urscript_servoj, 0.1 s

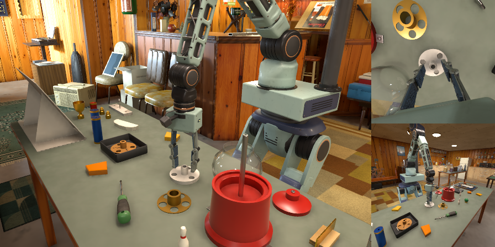R joints 3 40 5 120 -10 21 -22, 441 8 51, -1 0 -100, 54 -84 0, 52. Torso joints 379. Base. Camera 864 665 486, -51 -78 -36, -84 55 0
servoj([0.0564, 0.7014, 0.0918, 2.0862, -0.1771, 0.3664, -0.3892])
rq_move(159)
set_torso([0.379])
set_base([0.000, 0.000, 0.0000])

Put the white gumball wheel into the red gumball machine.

servoj([0.0520, 0.7175, 0.0865, 2.0839, -0.1801, 0.3498, -0.3856])
